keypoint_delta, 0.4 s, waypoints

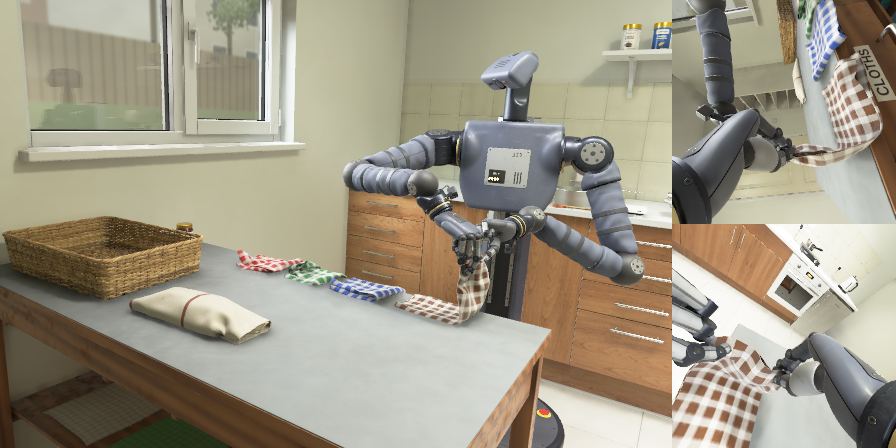R 318 330 1132, 9 99 -9, 71 -13 -69, 0, tips 16 40 125, 24 51 126, 6 49 127, -10 43 56, -22 41 51. L 376 328 1221, -32 47 -83, 94 23 -23, 0, tips 14 -41 124, 23 -45 124, 6 -51 128, -10 -43 56, -22 -42 51. Base. Camera 463, 1 21 98, 100 -4 0

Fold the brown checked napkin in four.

R466519527512499487516493480t504541477i494482491m497479486r500500500l501499501 L465524525523482486513490489t506461478i493516491m497523485r500500500l500500500 B500500500
